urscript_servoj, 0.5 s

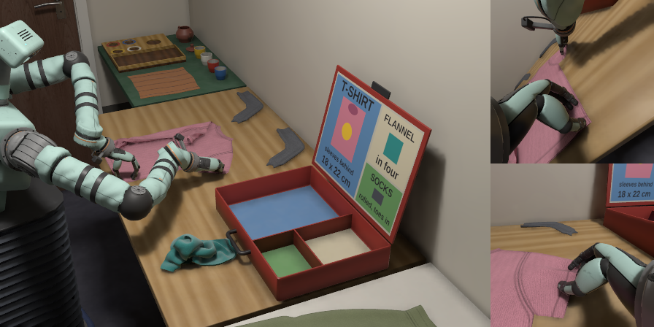R joints 52 68 -41 107 41 -64 142, 657 -281 791, 52 49 -71, 69 -73 0, 16, tips 14 19 104, 13 59 105, 5 37 63. L joints 123 10 -96 104 -147 93 -91, 407 -155 793, 0 0 -100, -98 21 0, 26, tips 12 -19 104, 18 -58 105, 4 -58 105. Torso joints 120. Base. Camera -330 -1801 1882, 51 69 -51, 80 -60 -2
servoj([0.8992, 1.1874, -0.7175, 1.8612, 0.7094, -1.1253, 2.4762]) # right
rq_move(205) # right
set_thumb([0.014, 0.019, 0.104]) # right
set_index([0.013, 0.059, 0.105]) # right
set_middle([0.005, 0.037, 0.063]) # right
servoj([2.1499, 0.1826, -1.6690, 1.8196, -2.5731, 1.6164, -1.5833]) # left
rq_move(173) # left
set_thumb([0.012, -0.019, 0.104]) # left
set_index([0.018, -0.058, 0.105]) # left
set_middle([0.004, -0.058, 0.105]) # left
set_torso([0.120])
set_base([0.000, 0.000, 0.0000])

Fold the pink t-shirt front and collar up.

servoj([0.9054, 1.1880, -0.7189, 1.8380, 0.7169, -1.1043, 2.4557]) # right
rq_move(239) # right
set_thumb([0.012, 0.026, 0.104]) # right
set_index([0.013, 0.049, 0.106]) # right
set_middle([0.006, 0.037, 0.062]) # right
servoj([2.1438, 0.1830, -1.6738, 1.7984, -2.5708, 1.6013, -1.5942]) # left
rq_move(213) # left
set_thumb([0.012, -0.024, 0.104]) # left
set_index([0.018, -0.050, 0.105]) # left
set_middle([0.004, -0.050, 0.105]) # left
set_base([0.000, 0.000, 0.0001])
